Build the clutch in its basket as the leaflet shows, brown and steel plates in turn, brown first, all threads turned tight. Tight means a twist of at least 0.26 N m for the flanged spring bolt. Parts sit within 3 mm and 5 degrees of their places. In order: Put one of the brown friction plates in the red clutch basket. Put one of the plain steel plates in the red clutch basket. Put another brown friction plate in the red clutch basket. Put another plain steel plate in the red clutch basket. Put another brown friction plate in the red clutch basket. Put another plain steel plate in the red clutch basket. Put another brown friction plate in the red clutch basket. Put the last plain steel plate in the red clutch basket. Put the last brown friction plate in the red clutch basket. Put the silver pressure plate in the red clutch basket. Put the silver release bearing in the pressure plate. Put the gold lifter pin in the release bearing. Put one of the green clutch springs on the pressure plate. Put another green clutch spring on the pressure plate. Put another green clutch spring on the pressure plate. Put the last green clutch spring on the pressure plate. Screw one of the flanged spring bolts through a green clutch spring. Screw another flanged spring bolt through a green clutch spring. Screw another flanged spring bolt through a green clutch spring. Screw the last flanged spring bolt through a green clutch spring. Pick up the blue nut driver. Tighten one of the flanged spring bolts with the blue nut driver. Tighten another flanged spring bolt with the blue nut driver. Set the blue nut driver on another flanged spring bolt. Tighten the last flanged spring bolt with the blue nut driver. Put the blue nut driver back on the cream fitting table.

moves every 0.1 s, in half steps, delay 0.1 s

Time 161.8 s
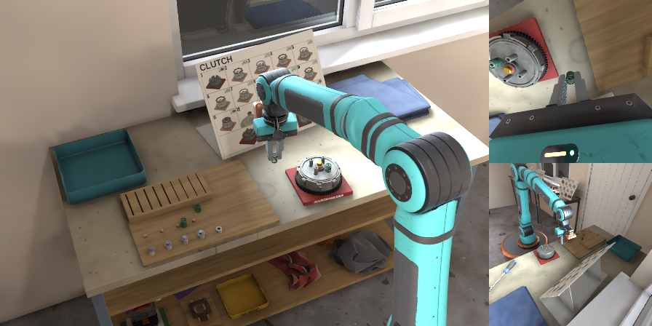C541 R518754545499600500402499478016

R652494525500548498500
R623502524500540498500
R582506517500526498500
R545504509500514498500
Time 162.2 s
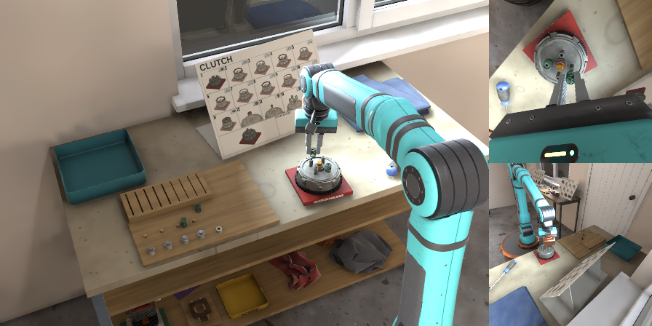C541 R544753549499600500400499507016

hold
hold
hold
hold
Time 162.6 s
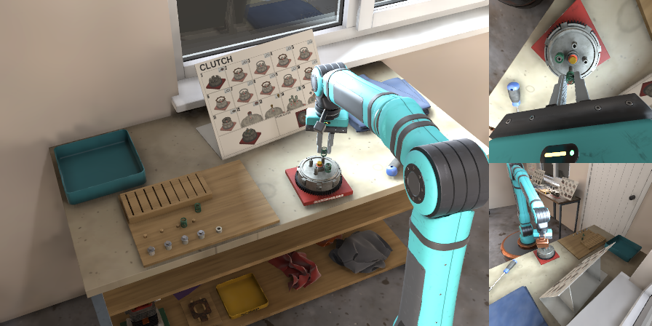C541 R550754550500600500401500513016

hold
hold
R497498496
hold
hold
R500496498
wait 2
R500500498
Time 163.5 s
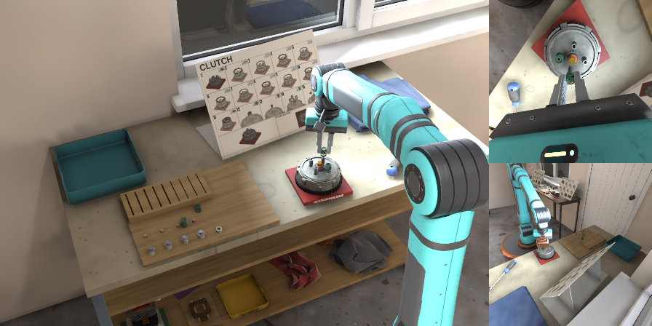C541 R550754550500600500401500513016

R500502498
R500508498
R500514498
R500524498
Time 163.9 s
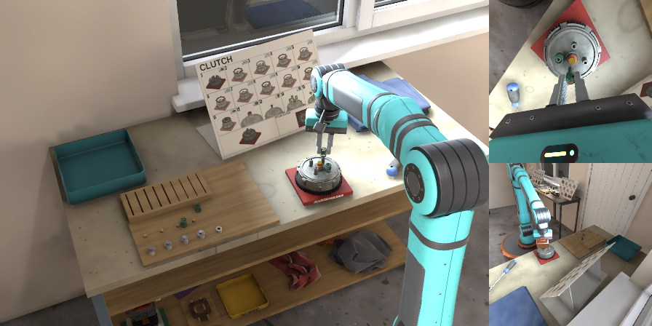C541 R550755550500600500401500513016

R500528498
R500528498
R499522496
R499514496
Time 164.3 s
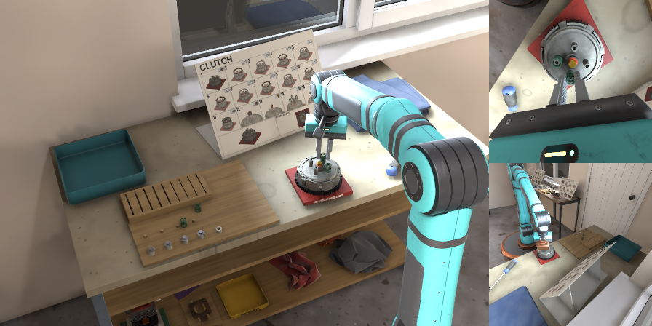C541 R550760550500600500401500513016

hold
hold
hold
R500496498500500500510
R500496498500500500507
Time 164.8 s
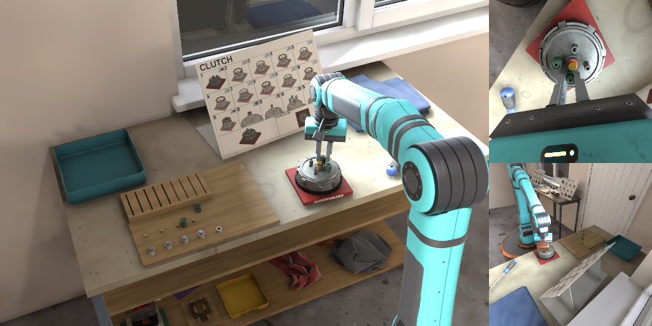C541 R550761550500600500401500513016

hold
hold
hold
R500490498
R497480496
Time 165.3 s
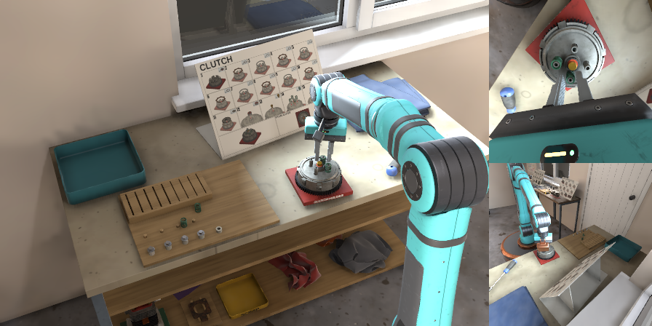C541 R550761550500600500401500513023

R482468488
R461462477
R424466456500498500500
R391478438500496500507
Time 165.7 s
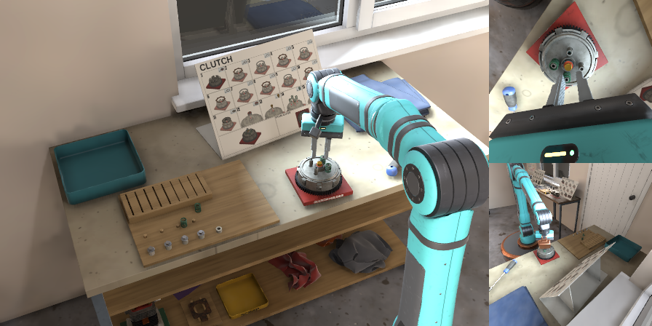C541 R546756548500600500401500513023

R364492427500496500500
R348500424500496500500
R341508430500496500500
R336514436500494502500
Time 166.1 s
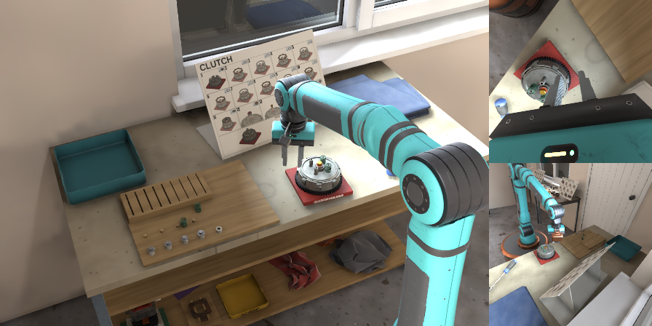C541 R523755537501600500401501511030

R333520441
R330524444500494502500
R329524447
R331526447498496502500
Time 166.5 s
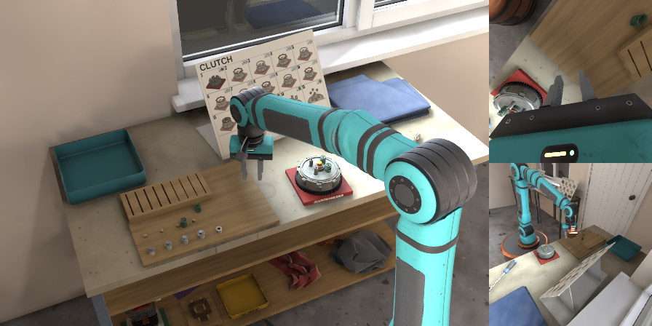C541 R495758527501600501400501508030

R338526450498496502500
R350528452
R381528461500496502500
R416528473
